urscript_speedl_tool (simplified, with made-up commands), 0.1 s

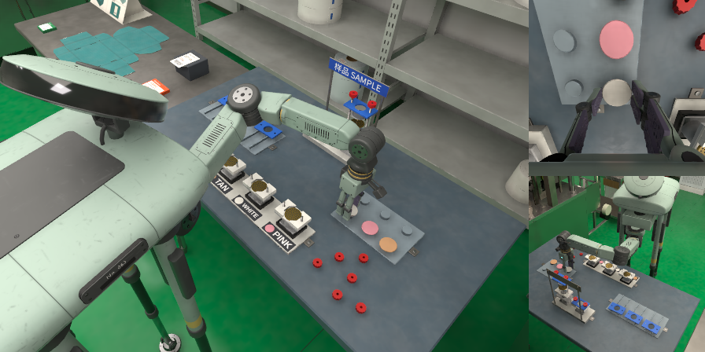R 249 854 674, 0 100 0, -74 0 -67, 47. Base. Camera 899, 0 73 68, 100 0 0

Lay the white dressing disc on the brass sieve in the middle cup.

speedl(in_tool([-0.114, 0.078, -0.139, 0.00, 0.00, 0.00]), a=5)
rq_move(162)
set_base([0.000, 0.000, 0.00])
